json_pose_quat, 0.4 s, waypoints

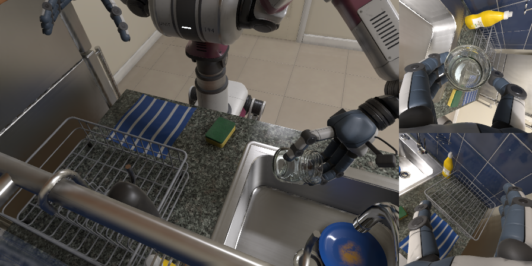R 563 -29 423, 77 35 -53, 60 -68 43, 126, tips 0 -75 145, 23 74 147, 0 74 147, -23 74 147. L 597 448 204, 56 -60 -58, 20 -58 79, 68, tips 0 46 145, 23 -33 146, 0 -40 146, -23 -37 146. Camera 922 402 675, -55 -31 -78, -39 91 -9
{"right": {"position": [0.563, -0.029, 0.423], "rotation": [0.026, 0.779, 0.399, 0.484], "gripper": 0.126, "thumb": [0.000, -0.075, 0.145], "index": [0.023, 0.074, 0.147], "middle": [0.000, 0.074, 0.147], "ring": [-0.023, 0.074, 0.147]}, "left": {"position": [0.597, 0.448, 0.204], "rotation": [0.403, 0.861, 0.218, 0.223], "gripper": 0.068, "thumb": [0.000, 0.046, 0.145], "index": [0.023, -0.033, 0.146], "middle": [0.000, -0.040, 0.146], "ring": [-0.023, -0.037, 0.146]}}

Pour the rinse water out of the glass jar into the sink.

{"right": {"position": [0.563, -0.029, 0.424]}, "left": {"position": [0.595, 0.448, 0.203], "rotation": [0.575, 0.663, 0.472, 0.081], "gripper": 0.053, "thumb": [0.000, 0.016, 0.139], "index": [0.023, -0.016, 0.142], "middle": [0.000, -0.023, 0.144], "ring": [-0.023, -0.021, 0.143]}}
